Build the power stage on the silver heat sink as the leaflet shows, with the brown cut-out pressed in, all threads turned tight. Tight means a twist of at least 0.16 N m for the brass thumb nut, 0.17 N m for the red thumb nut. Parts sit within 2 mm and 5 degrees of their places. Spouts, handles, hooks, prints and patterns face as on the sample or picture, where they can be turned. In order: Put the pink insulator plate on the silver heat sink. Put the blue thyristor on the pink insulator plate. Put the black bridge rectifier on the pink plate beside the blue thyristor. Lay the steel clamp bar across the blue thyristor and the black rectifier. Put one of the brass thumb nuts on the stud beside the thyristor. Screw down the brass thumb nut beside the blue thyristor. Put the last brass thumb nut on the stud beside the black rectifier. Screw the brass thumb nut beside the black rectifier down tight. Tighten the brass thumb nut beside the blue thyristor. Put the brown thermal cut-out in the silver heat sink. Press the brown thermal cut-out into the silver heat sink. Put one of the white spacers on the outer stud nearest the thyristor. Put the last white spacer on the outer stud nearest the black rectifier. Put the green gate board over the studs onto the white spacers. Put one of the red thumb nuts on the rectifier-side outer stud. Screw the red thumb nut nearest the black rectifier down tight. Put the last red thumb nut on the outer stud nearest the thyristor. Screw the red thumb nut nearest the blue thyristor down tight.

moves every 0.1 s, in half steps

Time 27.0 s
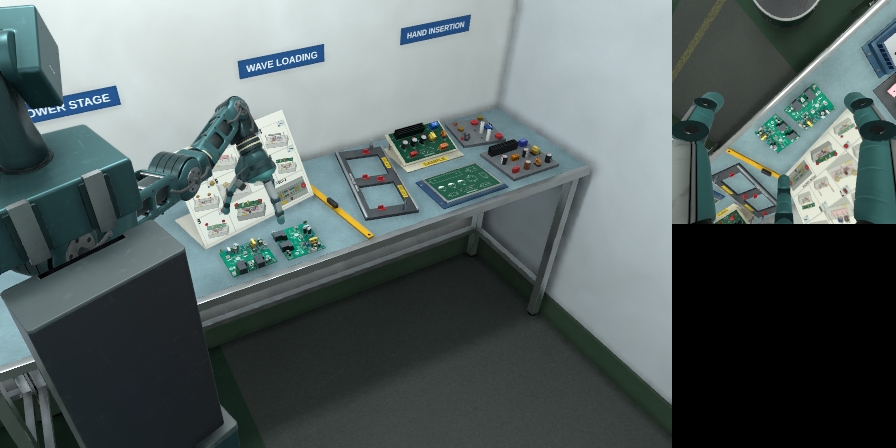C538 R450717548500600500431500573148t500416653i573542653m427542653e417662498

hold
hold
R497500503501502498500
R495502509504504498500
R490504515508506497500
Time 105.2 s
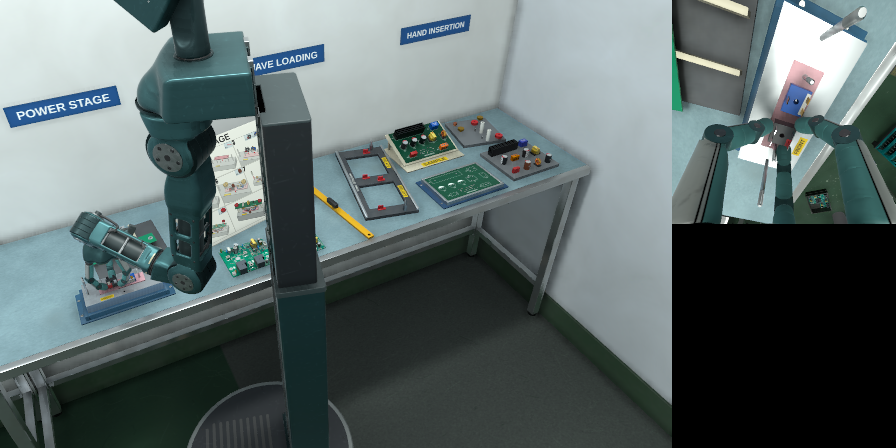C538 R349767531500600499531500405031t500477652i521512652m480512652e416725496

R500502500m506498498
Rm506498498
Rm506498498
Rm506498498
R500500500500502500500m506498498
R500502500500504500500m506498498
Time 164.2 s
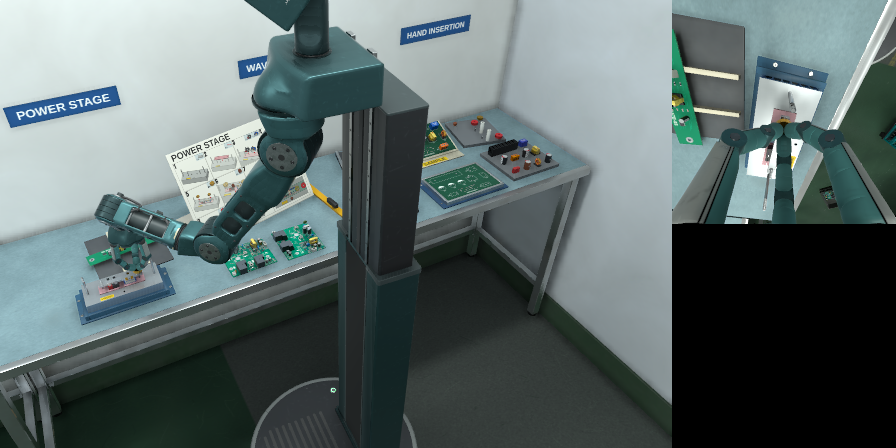C538 R364760539499600499517499401003t500490652i509505652m492505652e430711506

R501512498500624497500t500500501
R500508500500624494500
R500500500500608494500m499501500
R500496500501524496500
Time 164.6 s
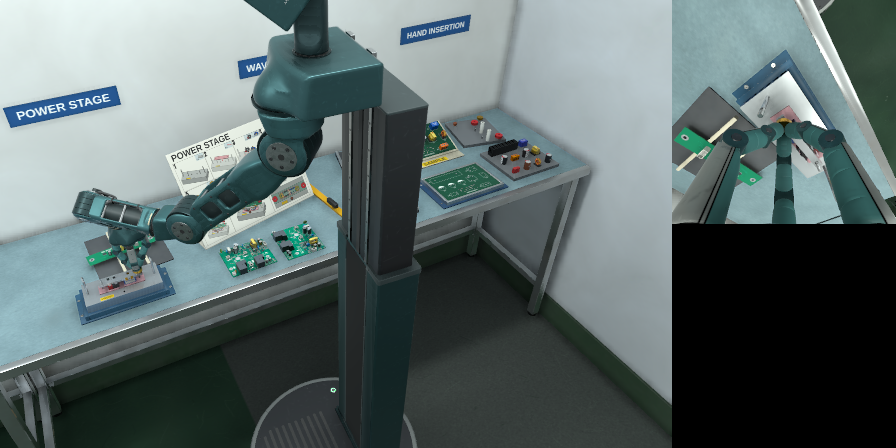C538 R364760540499600499435499424004t500490653i509505652m491505652e417699509

R501494498501434498500
R504494498500390500500
R506496500502382501500
R504498501502382501500
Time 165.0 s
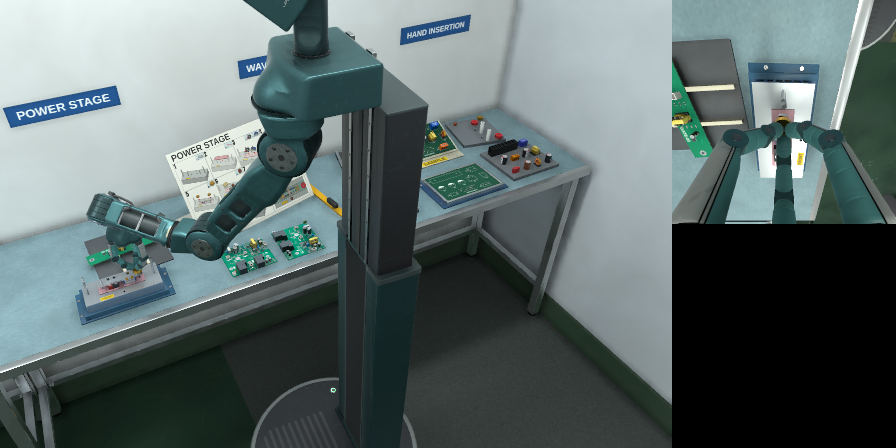C538 R364759539500600499497499400005t500490653i509505652m491505652e427708506

R500502503500380500500
R500506503500380500500
R500508503502398501500
R503510500502480501500
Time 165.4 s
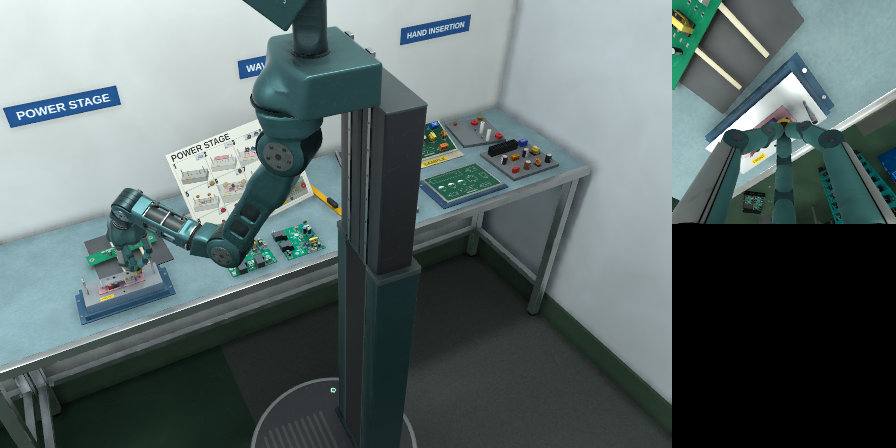C538 R364760540500600500574500433004t500490653i509505652m491505652e438715507

R504514498500568500500
R505514497498612499500
R504514498500622497500
R503514497498622496500
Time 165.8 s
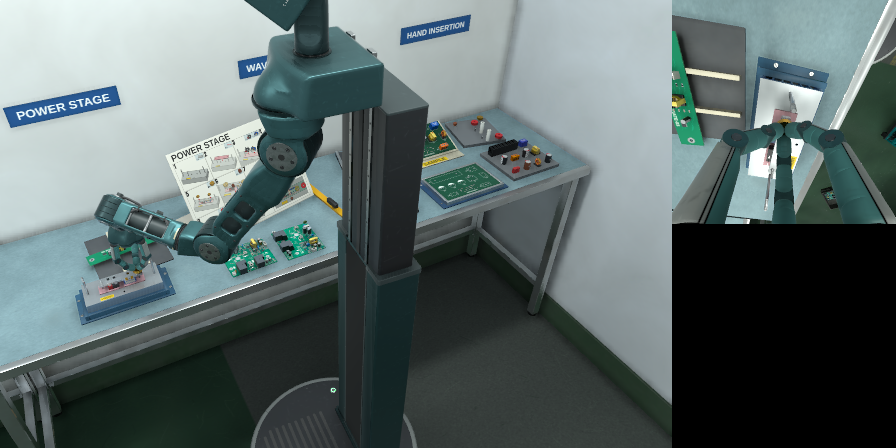C538 R364760540498600499516500401004t500490652i509505652m491505652e430711506

R503512497498622496500t500499500
R501508498498624496500
R498500499501608496500
R498496499501524496500
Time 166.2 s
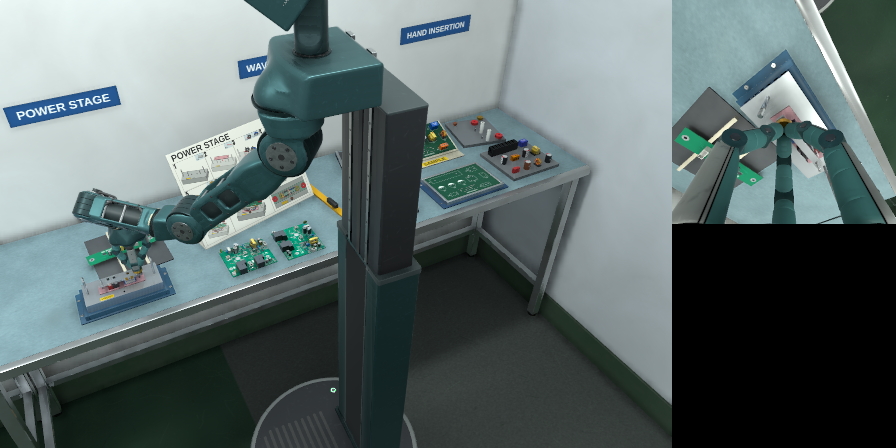C538 R363760540499600499435499424005t500490652i509505652m491505652e417699509

R501494498501434498500
R504494498500390500500
R506494500500382500500
R504498501502380501500
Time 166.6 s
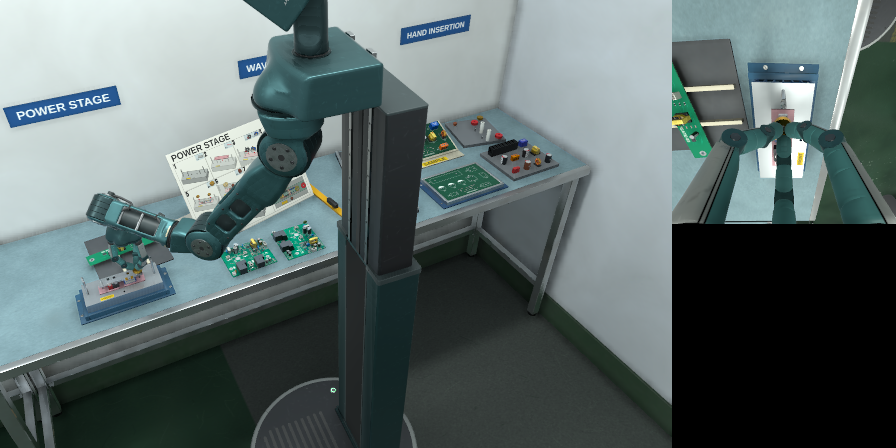C538 R364759539500600499508499400005t500489652i509505652m491505652e427708506

R502502504502380501500
R500506503500380500500
R499508502502396501500
R503510500502480501500
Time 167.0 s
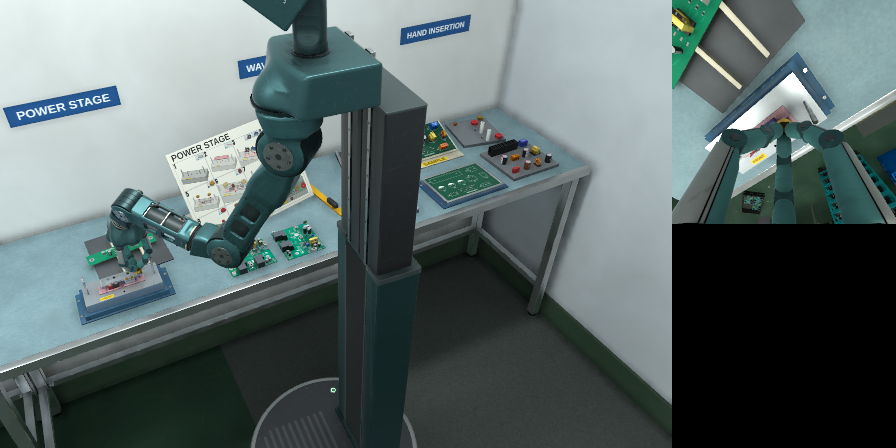C538 R364760540500600500573499432005t500489652i509505652m491505652e438715506

R504512498500568500500
R504514498498612499500t500501500
R501512498500622497500m500500501
R501512498500624497500
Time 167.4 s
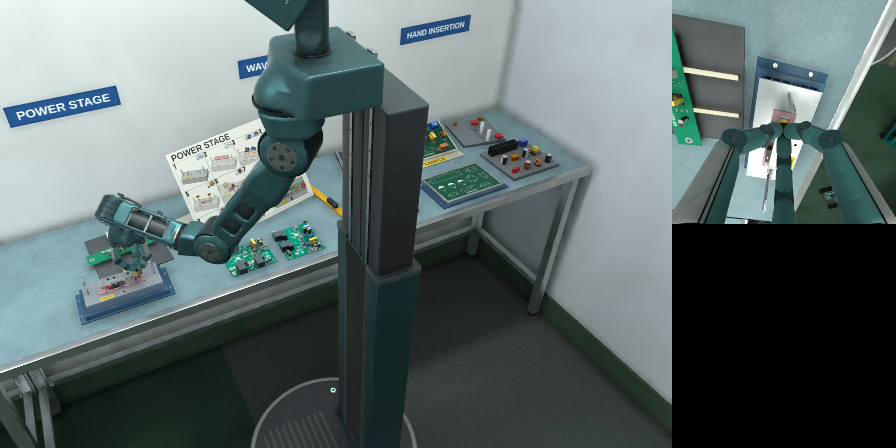C538 R364760539499600499506499400004t500489653i508504651m491505652e431711506

R501512498500624497500
R500506500501624496500t500502500i502501502
R499500502501616496500t500502499
R500498503501574496500t500503499
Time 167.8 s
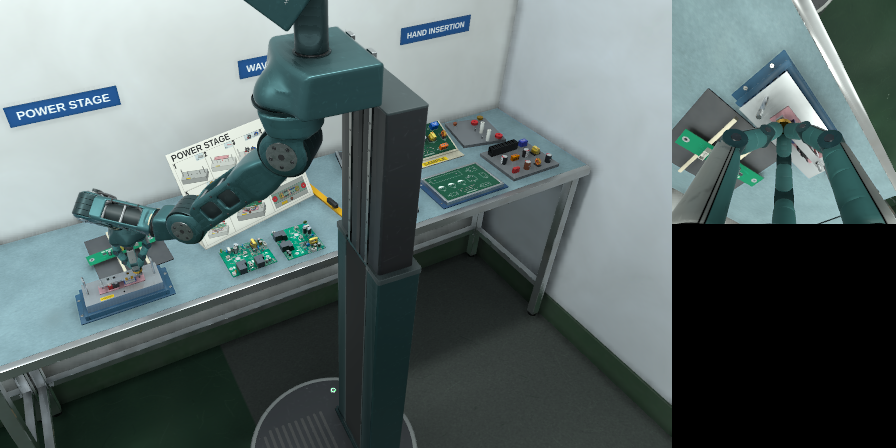C538 R364760540499600499430499428004t500489653i508505652m492505652e417699509

Ri503502502
hold
Ri502501501
Rt500499500
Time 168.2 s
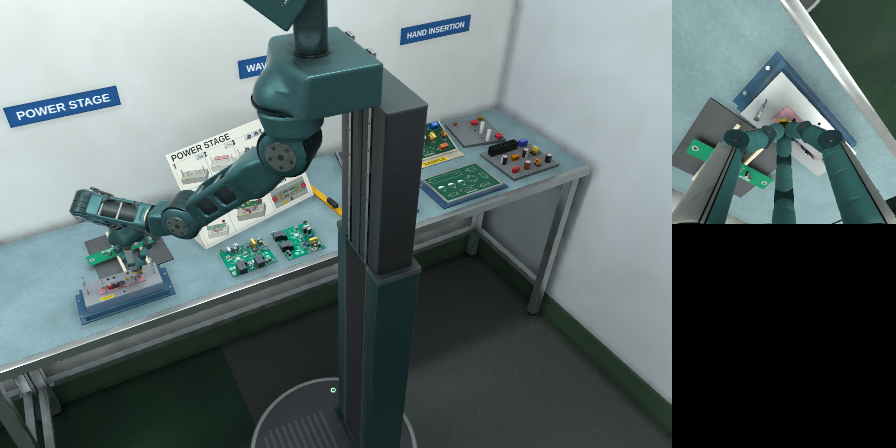C538 R364760540500600499426499432003t500491652i509505653m491505653e414696510

hold
R500500500500474500500
R498496499500428500500
R501494498500394500500i501500500
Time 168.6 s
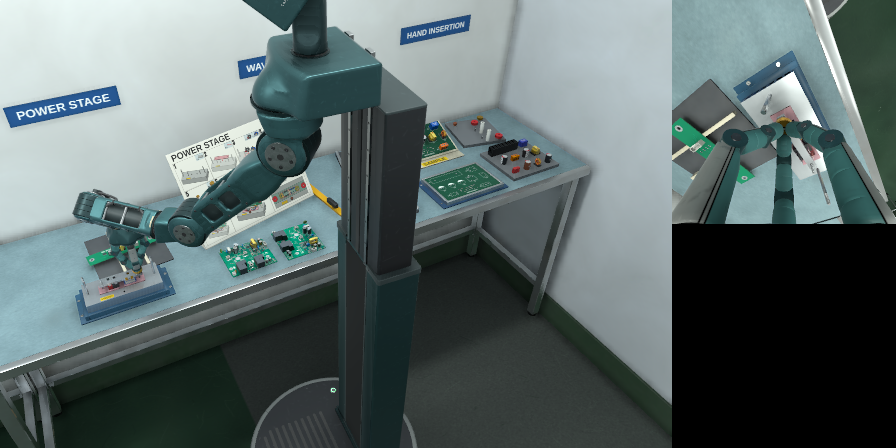C538 R363759540500600499454499411005t500490652i510506653m491505653e418700508

R503496500502382501500i499500499
R503500500502380501500
R503500500500380500500
R502502501500380500500
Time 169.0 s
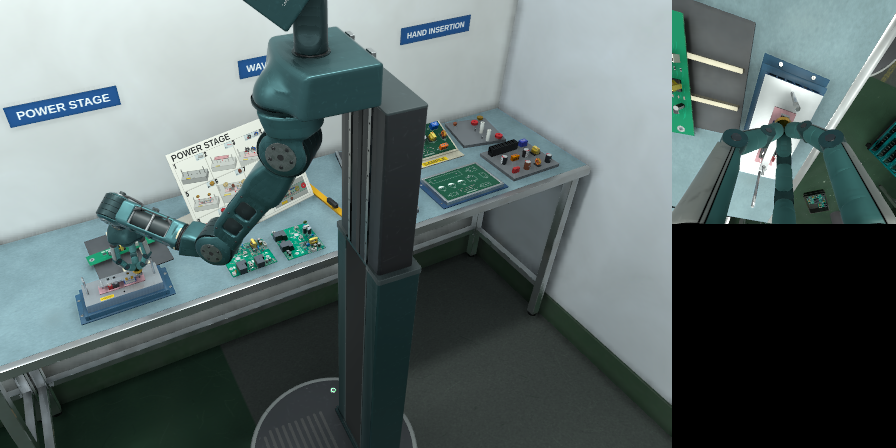C538 R364759539501600499540499409004t500490652i509505652m491505653e432712506

R502506501500380503500
R502510501500434503500
R503512503500528500500
R503514500500596497500
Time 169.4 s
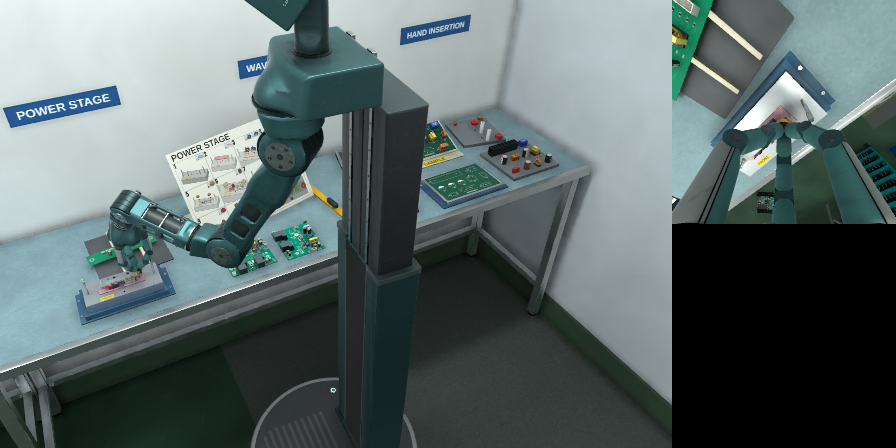C538 R364760540499600499565500424004t500490652i509505652m491505652e437715506

R501514498500620497500
R501514498500622497500
R503514500500624497500
R500510500500624497500
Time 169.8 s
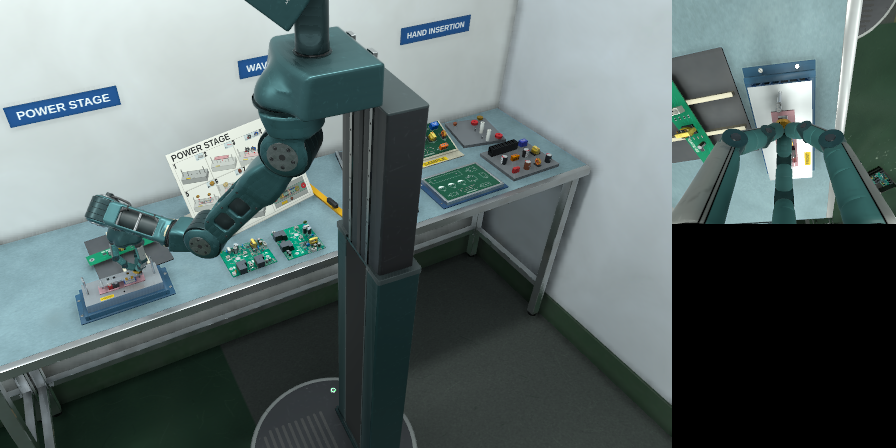C538 R364760539498600499472499404003t500490652i509505652m492505652e425707506

R500504500501624496500t500499501i500500501
R499498502501570496500
R500494503500476497500m499501500
R502494501500408500500
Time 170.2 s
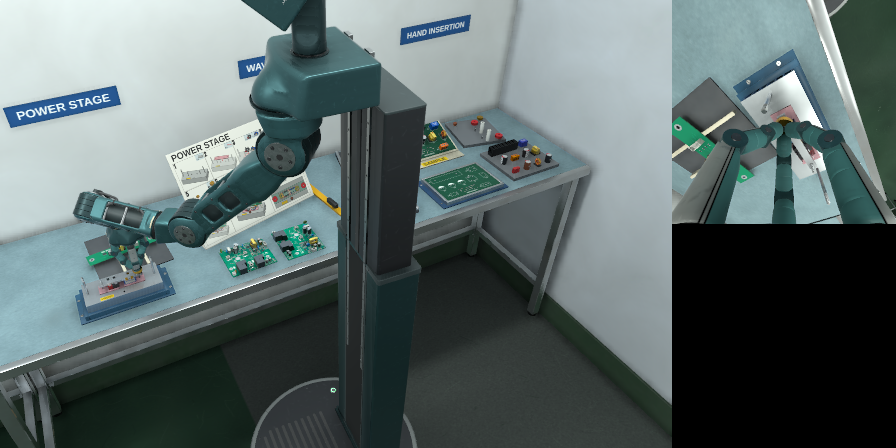C538 R363760540499600499446499416004t500489653i509505653m491505653e418701508

R504496498500384500500
R504496498502380501500
R504498501502380501500
R502504501502380501500
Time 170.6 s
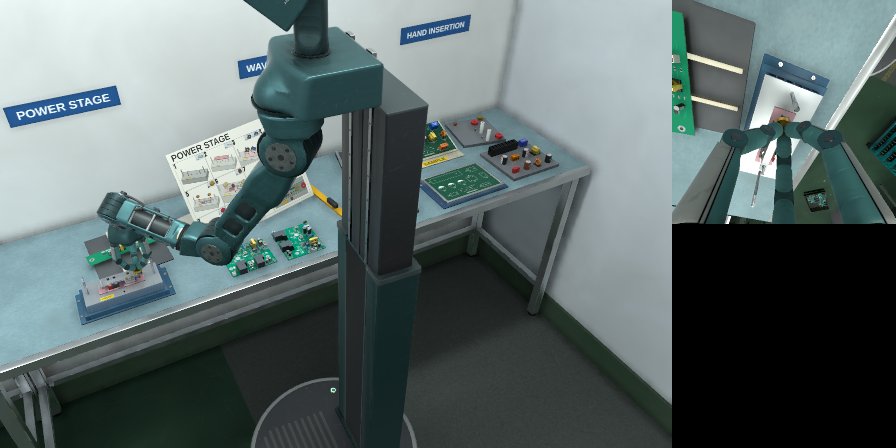C538 R364759539500600499540499408005t500489653i509505653m491505652e432712506

R499508502500380500500
R500510503502434501500
R504512501502528501500
R504514498500594500500
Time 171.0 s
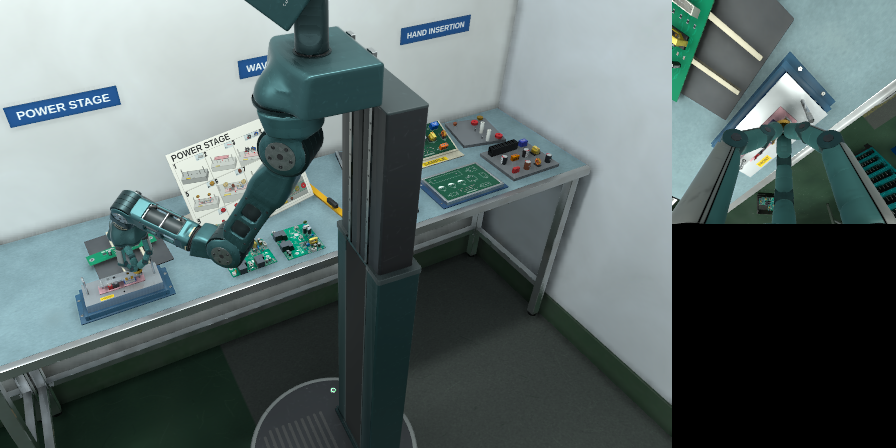C538 R364760540499600500565500424004t500489653i507504652m491505652e437715506

R501514496500618497500t500501499i502501500
R500514497500624497500m501500500
R501512498500624497500m500500501
R500508500500624497500i503502502
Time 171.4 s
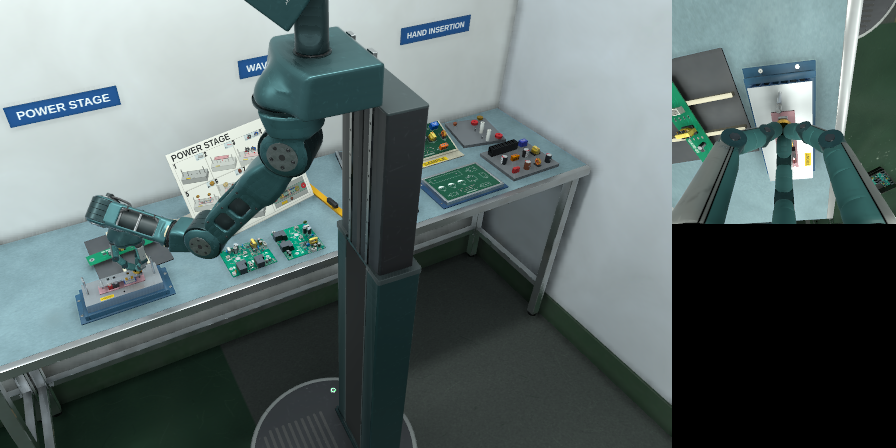C538 R364760539498600499472499404004t500488653i508504651m492505651e425707506

R499502502498622496500
R499496502501570496500t500503499
R500494500503476497500m499501502
R501492498500408500500
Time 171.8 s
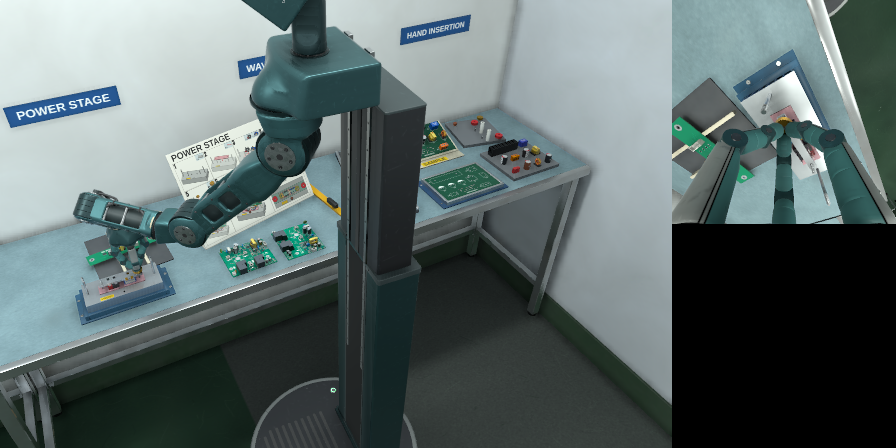C538 R363760540500600499454499411005t500491652i510506653m491505653e418701508

R504494498500384500500t500501500i499500500m500500499
R504496501502380501500t500499500m500500499
R503500503502380501500t500499501
R500504503500380500500
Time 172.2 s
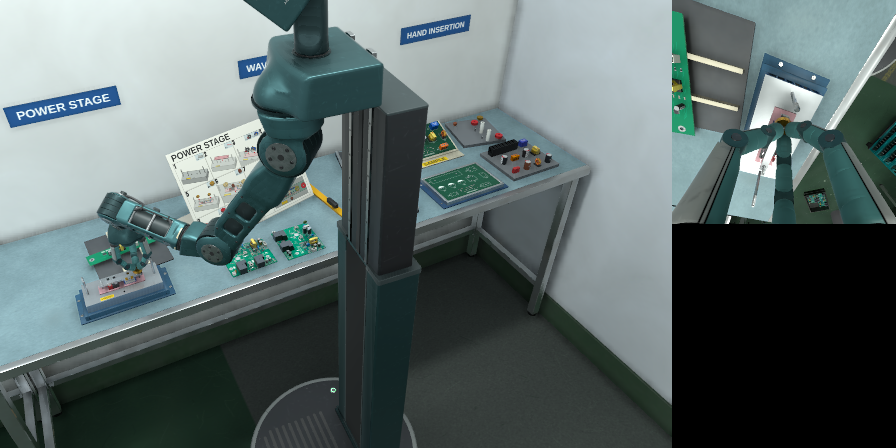C538 R364759539500600499530499404004t500490652i509505653m491505652e432712506

R500508500500380500500
R502510501502434501500
R504512501502528501500
R504514498500596500500t500499500
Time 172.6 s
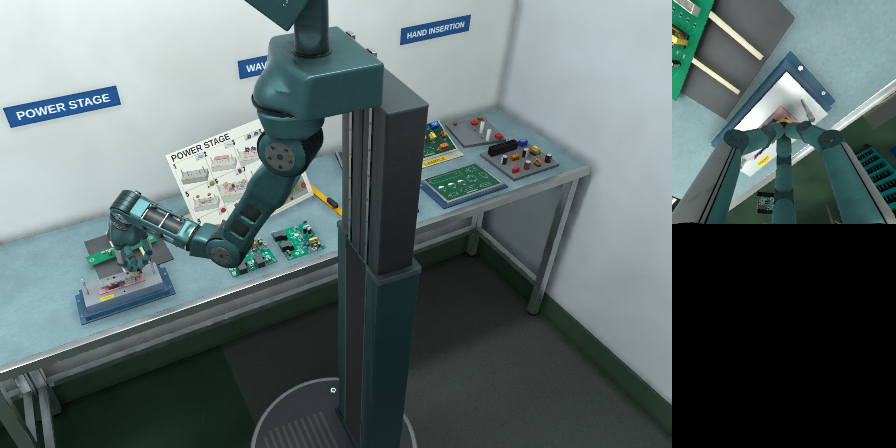C538 R364760540499600499557500418003t500491652i508505652m491505652e437715506

R503514497500620497500
R501514498498622496500
R501514498500624497500t500499500
R501510498500624497500
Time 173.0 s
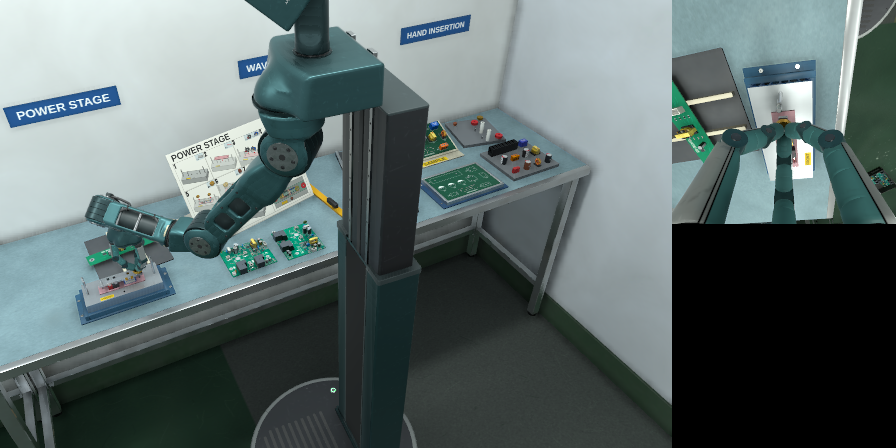C538 R364760539498600499472499404003t500490652i508505652m491505652e425707506

R500504500500624497500t500498501
R499498502501570496500
R499494502501476496500i501501501
R500494500500408500500t500499501
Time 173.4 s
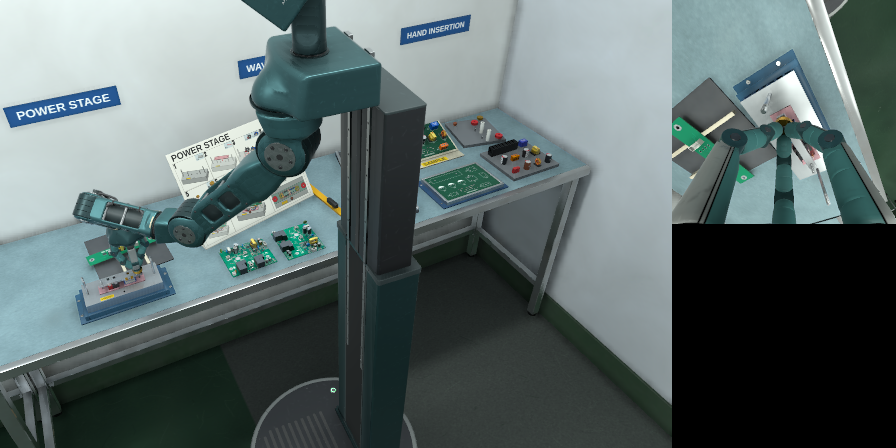C538 R363760540500600499454499411005t500489653i509505653m491505652e418700508

R506494500500384500500
R506496500502380501500t500501500
R504500501502380501500
R502504501502380501500
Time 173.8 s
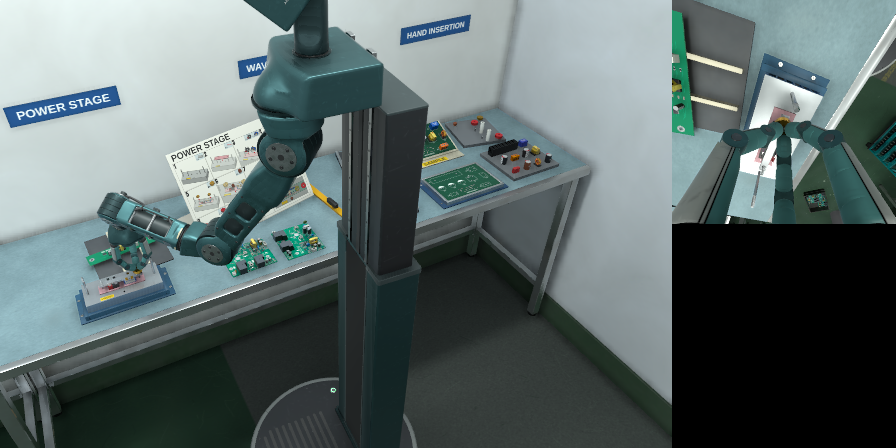C538 R364759539500600499540499408005t500489653i509505653m491505652e432712506

R499506502500380500500
R500510503502434501500
R504512501502528501500
R505514497498596499500
